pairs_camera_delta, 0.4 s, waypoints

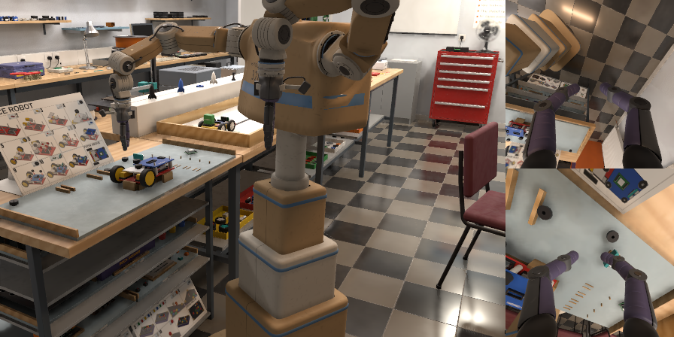R -479 -89 1811, -1 95 31, -9 -31 94, 34, tips 0 -26 146, 0 25 147. L 38 -66 1100, -2 95 32, -10 32 -94, 31, tips 0 24 146, 0 -23 147. Base. Camera 588, 2 -95 -32

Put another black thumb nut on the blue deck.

R: position x=-24 y=-6 z=+48 rotation rx=+0.1 ry=+1.5 rz=+1.2 grip=+1 thumb thumb_x=+0 thumb_y=+0 thumb_z=+0 index index_x=+0 index_y=+0 index_z=+0 | L: position x=+0 y=+0 z=+0 rotation rx=+0.0 ry=-0.1 rz=+0.1 grip=+1 thumb thumb_x=+0 thumb_y=+0 thumb_z=+0 index index_x=+0 index_y=+0 index_z=+0 | base forward=+0 left=+0 turn_left=+0.0
